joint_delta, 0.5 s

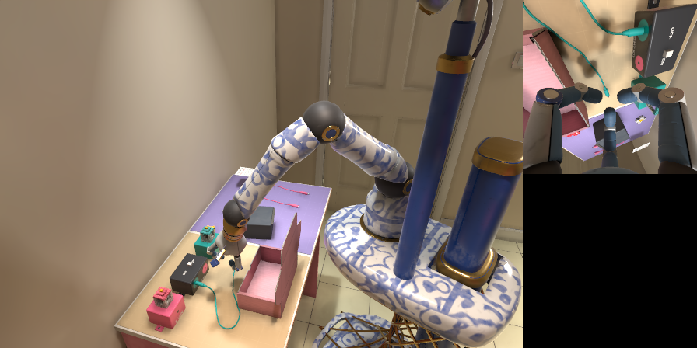R joints -70 43 -17 105 -17 27 87, 398 368 113, 34 -7 -94, 91 -23 35, 23, tips 0 -20 131, 17 10 131, -17 10 131. Torso joints 573. Base. Camera -244 846 892, 61 -61 -51, -73 -69 -4

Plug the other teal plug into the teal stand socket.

R537492452531594561642503t500499501i502501502m498501502 B500500500
